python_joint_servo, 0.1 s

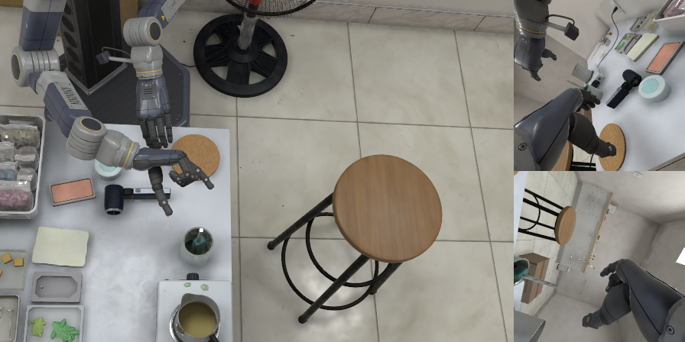R joints 63 30 -43 90 79 -55 -127, 606 -329 291, 94 -15 -31, 19 98 10, 59, tips 15 -4 124, 15 97 125, 6 43 74, -10 40 66, -22 39 60. L joints -44 23 -26 82 -25 -61 24, 392 -215 123, 36 2 -93, -65 72 -24, 86, tips 15 4 124, 21 -97 126, 4 -97 125, -12 -98 122, -28 -98 106. Torso joints 609. Camera 873 -707 1560, -15 38 -91, 72 68 16
right.servo_j([1.102, 0.532, -0.744, 1.577, 1.382, -0.952, -2.210])
right.gripper.move(0.059)
right.move_thumb(0.015, -0.004, 0.124)
right.move_index(0.015, 0.097, 0.125)
right.move_middle(0.006, 0.043, 0.074)
right.move_ring(-0.010, 0.040, 0.066)
right.move_little(-0.022, 0.039, 0.060)
left.servo_j([-0.763, 0.396, -0.460, 1.428, -0.434, -1.066, 0.422])
left.gripper.move(0.086)
left.move_thumb(0.015, 0.004, 0.124)
left.move_index(0.021, -0.097, 0.126)
left.move_middle(0.004, -0.097, 0.125)
left.move_ring(-0.012, -0.098, 0.122)
left.move_little(-0.028, -0.098, 0.106)
torso.move(0.609)

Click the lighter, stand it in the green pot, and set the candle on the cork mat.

right.servo_j([1.102, 0.530, -0.744, 1.577, 1.382, -0.951, -2.211])
right.move_thumb(0.016, -0.004, 0.124)
right.move_little(-0.021, 0.039, 0.060)
left.servo_j([-0.748, 0.387, -0.498, 1.402, -0.430, -0.949, 0.327])
left.move_middle(0.004, -0.098, 0.125)
